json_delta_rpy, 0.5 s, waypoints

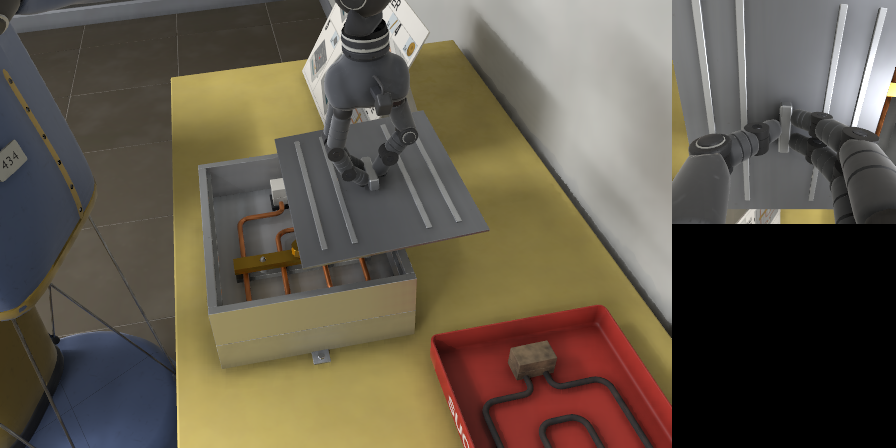R 736 -92 1003, 2 0 -100, -96 -28 -2, 7, tips 0 -14 175, 15 16 178, -15 16 178. Camera 795 -887 1580, -11 75 -65, 99 10 -5

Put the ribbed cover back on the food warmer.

{"arm": {"position": {"x": -101.1, "y": -30.8, "z": -6.6}, "rotation": {"roll": 0.0, "pitch": 0.7, "yaw": 0.0}, "grip": 0.00, "thumb": {"thumb_x": 0.0, "thumb_y": 30.8, "thumb_z": -18.3}, "index": {"index_x": 0.0, "index_y": -27.3, "index_z": -13.3}, "middle": {"middle_x": 0.0, "middle_y": -27.4, "middle_z": -13.0}}}
